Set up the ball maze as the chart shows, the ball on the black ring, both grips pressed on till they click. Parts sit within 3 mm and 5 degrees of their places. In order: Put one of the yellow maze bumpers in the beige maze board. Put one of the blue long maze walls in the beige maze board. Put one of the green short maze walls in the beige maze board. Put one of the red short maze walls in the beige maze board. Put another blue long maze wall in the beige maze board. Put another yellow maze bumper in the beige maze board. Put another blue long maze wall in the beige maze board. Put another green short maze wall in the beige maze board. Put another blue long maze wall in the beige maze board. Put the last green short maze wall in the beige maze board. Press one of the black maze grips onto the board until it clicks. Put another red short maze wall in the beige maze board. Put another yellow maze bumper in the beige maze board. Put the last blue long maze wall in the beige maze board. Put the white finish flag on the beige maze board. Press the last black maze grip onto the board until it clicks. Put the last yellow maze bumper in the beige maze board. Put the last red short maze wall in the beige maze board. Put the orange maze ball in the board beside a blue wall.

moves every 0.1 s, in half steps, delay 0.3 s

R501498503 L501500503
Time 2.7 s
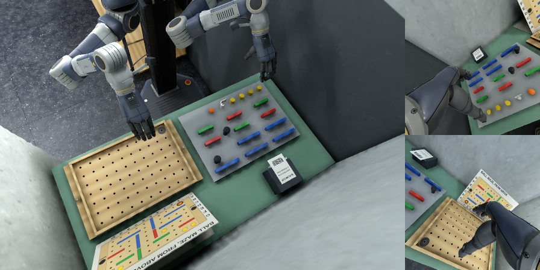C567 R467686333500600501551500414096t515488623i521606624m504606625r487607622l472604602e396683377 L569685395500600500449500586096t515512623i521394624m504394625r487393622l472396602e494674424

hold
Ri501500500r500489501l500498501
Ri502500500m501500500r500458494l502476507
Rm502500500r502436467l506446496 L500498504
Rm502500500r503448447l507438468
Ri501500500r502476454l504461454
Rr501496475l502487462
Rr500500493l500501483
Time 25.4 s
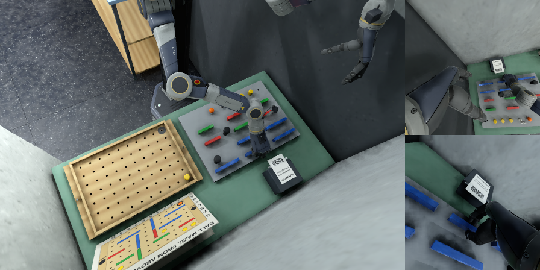C567 R585748333500600500549500413015t515531625i524563625m506560626r490540566l479539560e494681367 L619643368459591505432466565096t515512623i521394624m504394625r487393622l472396602e577631428

R499498502i500495500
Rt500506499i500499500m500497499
R499492502t501514497i499497499m500494498r500501498l500500498
R499484502t502521494i498495497m499491497r500500497l501500497
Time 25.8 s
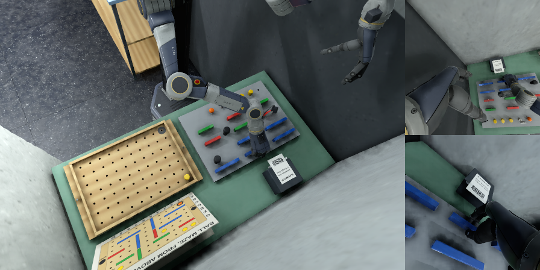C567 R585749333500600500549500413012t515532625i524559625m506559625r490540566l479539560e494682367 L619643368459591505432466565096t515512623i521394624m504394625r487393622l472396602e577631428

R496472502t502520493i498492497m499490496
R489464502501502498500i499491496m499489495r500500497l501501497e489484488
R467464503500510500500r500500497
R444470502500516500500l500500498
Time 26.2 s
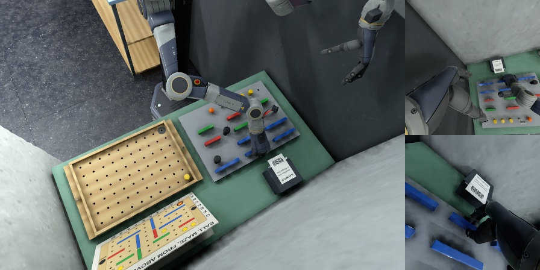C567 R585747333500600500549500413009t515535624i523559625m506558626r490540564l479539558e494681367 L619643368459591505432466565096t515512623i521394624m504394625r487393622l472396602e577631428

R424478503500520500500i498491497r500500497l500500498
R408482502500526500500
R400486499500528500500t501519493r500501497l500501498e430508495
R394490498502530501500e427506498
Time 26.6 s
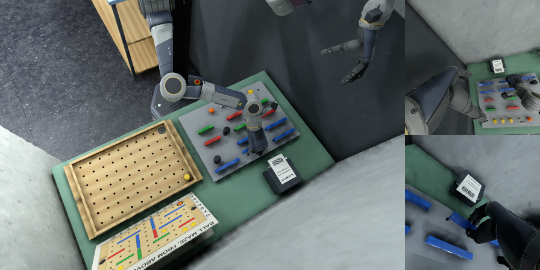C567 R576740333501600500542500409009t516535624i524559625m506558626r490540561l479540555e484680364 L619643368458591505432466565096t515512623i521394624m504394625r487393622l472396602e577631428

R391492495502532501500e427510505
R390494493501532503500t501518494m499489495r499501498l500501498e429512511
R392496489501532503500e431510514
R392500489502532501500e430510519
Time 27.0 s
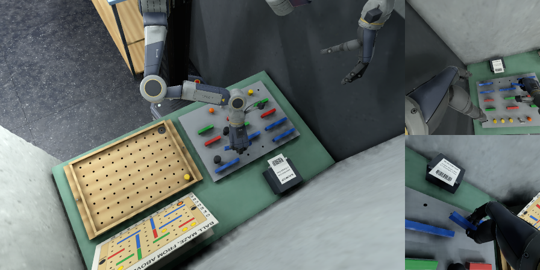C567 R554737332501600500521500402009t516535624i523559625m506558626r490541558l479541553e466682364 L619643368459591505432466565096t515512623i521394624m504394625r487393622l472396602e577630428

R392500487500532500500r500502499e431508522
R392500482499532502500e436508525
R393498480501530503500e439506527
R394498479502530501500e444502528
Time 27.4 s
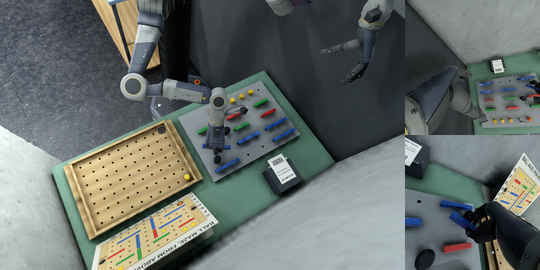C567 R531736330501600500497500400009t516534625i523559625m506557625r490542556l478542551e450685368 L619643368459591505432466565096t515512623i521394624m504394625r487393622l472396602e577631428

R396500477500532500500e448500528
R397500475499532502500e454500527
R397498471501532503500e459500526
R398496469502532501500e462496525
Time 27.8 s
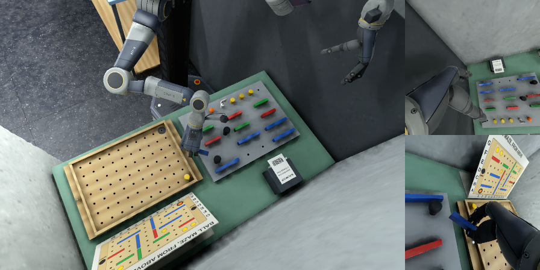C567 R507736325501600500474500404009t516534625i523559625m506557625r490543556l478542551e436686375 L619643368459591505432466565096t515512623i521394624m504394625r487393622l472396602e577630428

R399498468500532500500e467496524
R399498465499532502500e472494520
R400498463499530502500e478494515
R401498462500530500500e485492509
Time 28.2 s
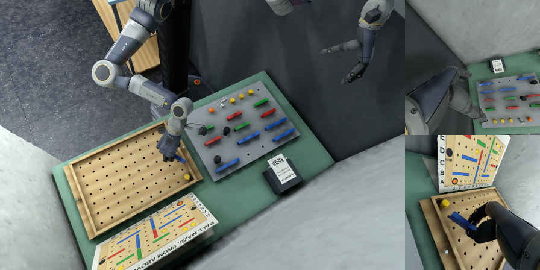C567 R485737318501600501451501413009t516534625i523559625m506557625r490543556l478542551e427685381 L619643368459591505432466565096t515512623i521394624m504394625r487393622l472396602e577630428

R403500458500532500500e491492503
R404500456499532502500e495490497
R405502455499530502500t500518494e501488491
R410502455499528502500e507488486
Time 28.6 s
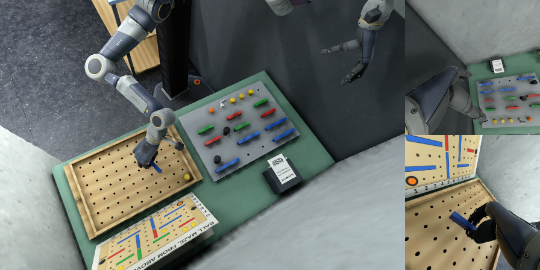C567 R462737309501600501432501427009t516534625i523559625m506557625r490543556l478542551e423684384 L619643368459591505432466565096t515512623i521394624m504394625r487393622l472396602e577630428

R426504464500524500500e511490483
R445506471500518500500e511492483
R466508483499512502500e510496488
R486510493
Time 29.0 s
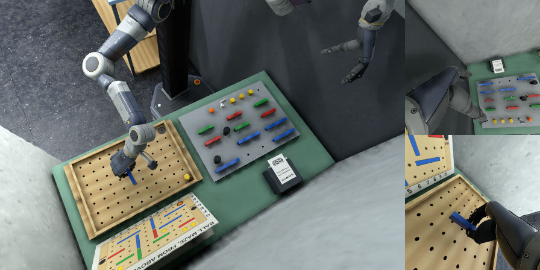C567 R442738299500600501417501444009t515534625i523558625m506557625r490543556l478542551e424681382 L619643368459591505432466565096t515512623i521394624m504394625r487393622l472396602e577631428

R496508499
hold
hold
hold
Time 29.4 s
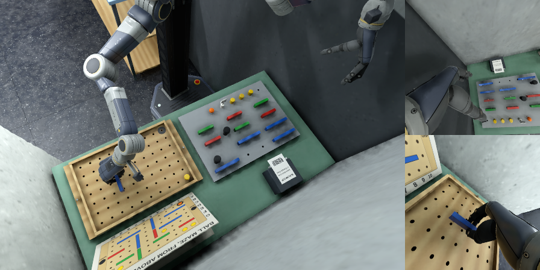C567 R436741295500600501413501450009t515534625i523558625m506557625r490543556l478542551e425681380 L619643368459591505432466565096t515512623i521394624m504394625r487393622l472396602e577631428

hold
R501498503
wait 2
Ri499492497m499489494
hold
R502498504
hold
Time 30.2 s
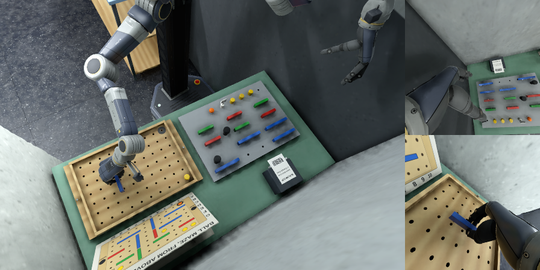C567 R436741295500600501414500450009t515534625i523558625m506557625r490543556l478542551e425681380 L619643368459591505432466565096t515512623i521394624m504394625r487393622l472396602e577631428

hold
hold
R499500504499494497500
R499502504501488496500
